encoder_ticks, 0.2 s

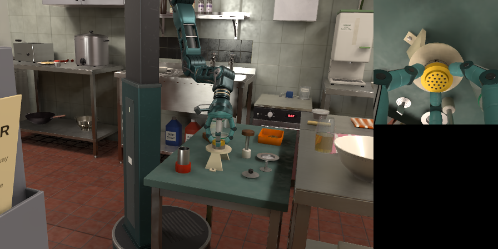R joints 94 22 74 -25 -63 -140, 6 -478 892, 0 -1 -100, 63 78 -1, 41, tips 0 -27 152, 26 15 152, -26 15 152. Torso joints 803. Base. Camera -676 -1467 1278, 46 85 -26, 88 -47 3
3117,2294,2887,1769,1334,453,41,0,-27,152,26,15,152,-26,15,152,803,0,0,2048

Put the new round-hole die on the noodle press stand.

3117,2296,2885,1765,1332,460,42,0,-28,152,27,15,152,-26,15,152,803,0,0,2048
